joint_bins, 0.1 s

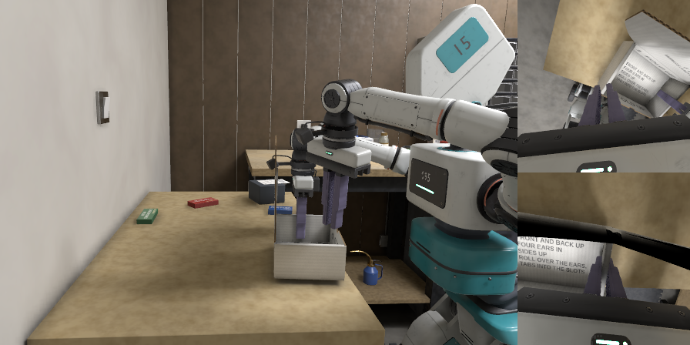R joints 107 21 -94 91 -75 92 -106, 460 -62 40, 0 0 -100, -9 -100 0, 9. L joints 132 45 -108 94 -53 93 -97, 436 197 157, -2 -17 -98, 57 -81 13, 13. Torso joints 195. Base. Camera 636 1008 404, -5 -98 -18, -100 5 2

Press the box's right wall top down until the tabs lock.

128 128 128 127 128 128 128 0 128 128 128 128 128 128 128 25 128 134 128 132
